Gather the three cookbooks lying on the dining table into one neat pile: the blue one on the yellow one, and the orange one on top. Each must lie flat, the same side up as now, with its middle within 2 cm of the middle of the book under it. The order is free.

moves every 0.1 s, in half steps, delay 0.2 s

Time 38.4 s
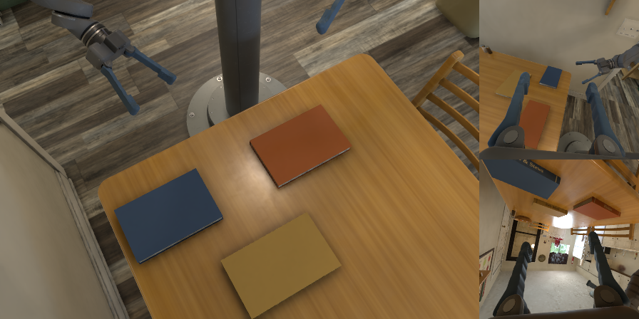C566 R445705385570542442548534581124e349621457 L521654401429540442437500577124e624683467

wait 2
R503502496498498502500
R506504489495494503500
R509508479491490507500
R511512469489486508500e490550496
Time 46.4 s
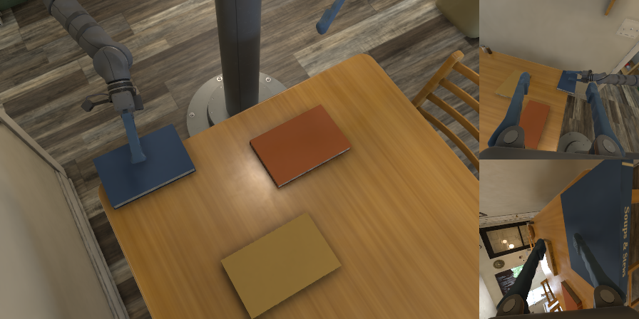C566 R427742366527541413481591537062e363700494 L521654401429539442437500577124e624683467

R452546583463490480500
R469574554463492480500
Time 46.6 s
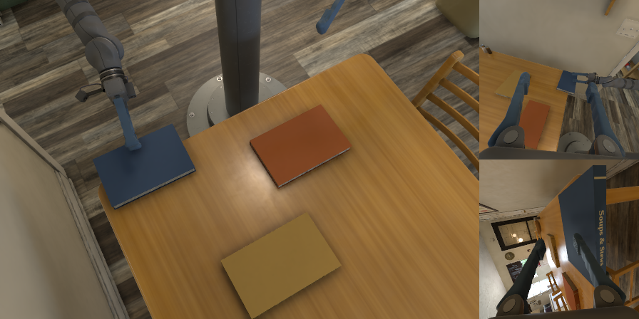C566 R422742375532531411486595528062e368700510 L521654401429539442437500577124e624683467

R491590521465494480500
R507588493468496483500
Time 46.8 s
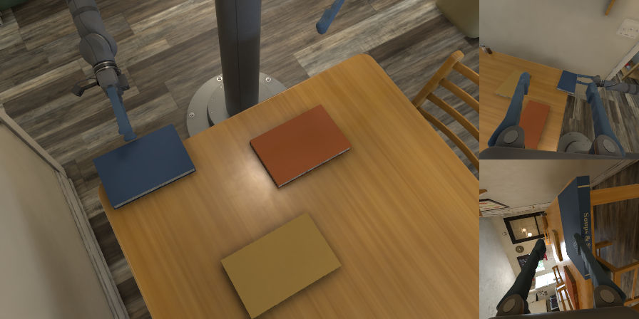C566 R418745381536523409489597520062e372702516 L521654401429539442437500577124e624683467

R521560469480498489500e578576454
R530532450
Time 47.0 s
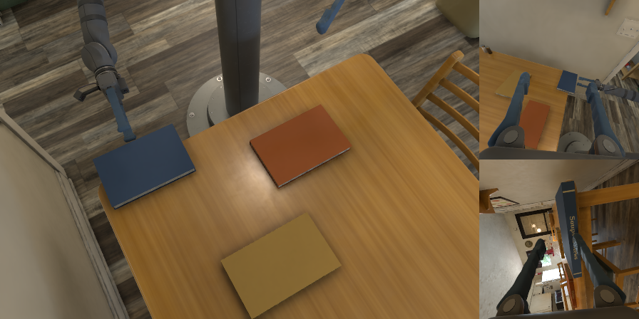C566 R417754384539508408496600507062e387714517 L521654401429540442437500577124e624683467

R531510444496500497500
R529504448
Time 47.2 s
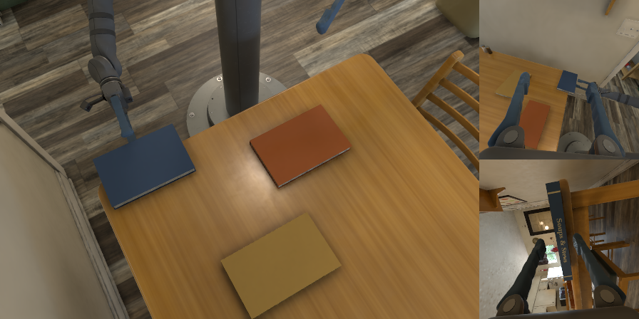C566 R418759381540501408499600501062e393720513 L521654401429540442436500577124e624683467

R518502464
R509500481
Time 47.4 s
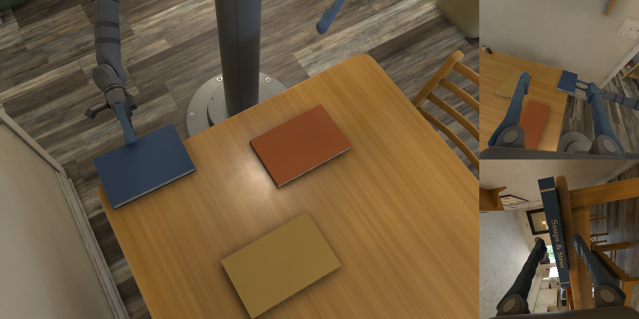C566 R421760376540500408500600500062e394722509 L521654401429540442436500577124e624683467

hold
hold
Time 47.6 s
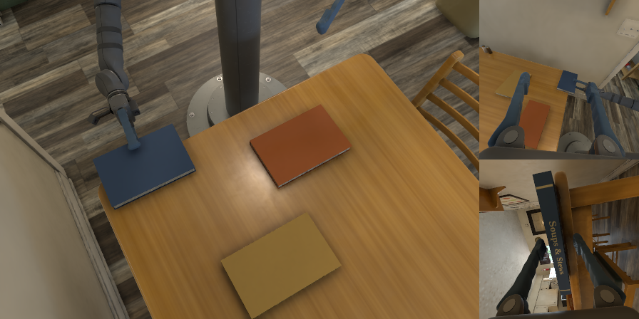C566 R423760373540500408500600500062e394723507 L521654401429540442436500577124e624683467

hold
hold
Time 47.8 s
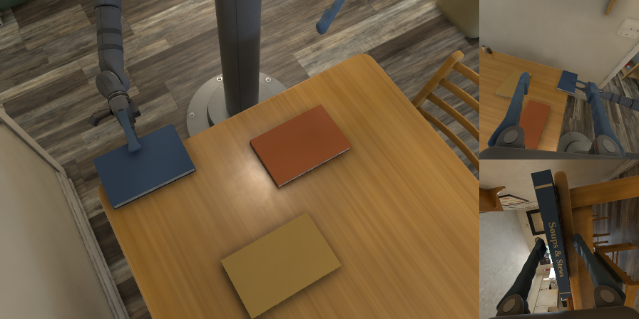C566 R423760372540500408500600500062e394723507 L521654401429540442437500577124e624683467

R500500500500500500460
R500500500500500500460
R500500500500500500460
hold
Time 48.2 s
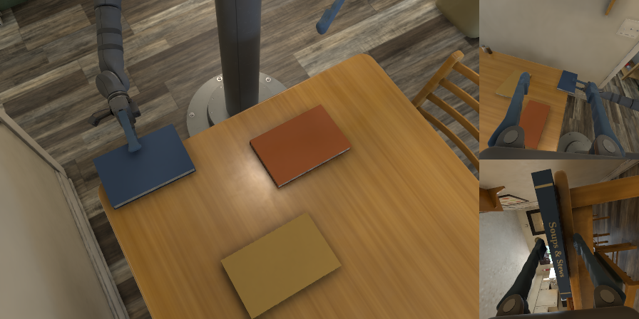C566 R423760372540500408500600500062e394723507 L521654401429540442437500577124e624683467

R500500500500500500460
R500500500500500500460
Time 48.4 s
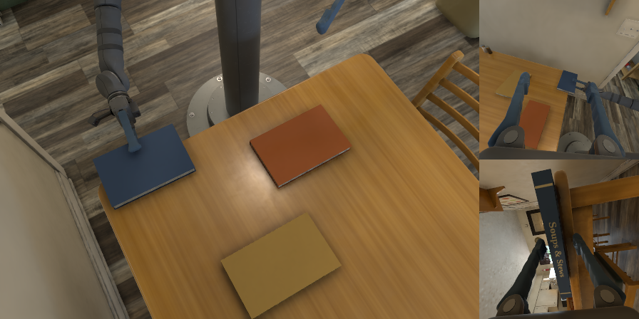C566 R423760372540500408500600500041e394723507 L521654401429540442437500577124e624683467

R500506502502500500500
hold
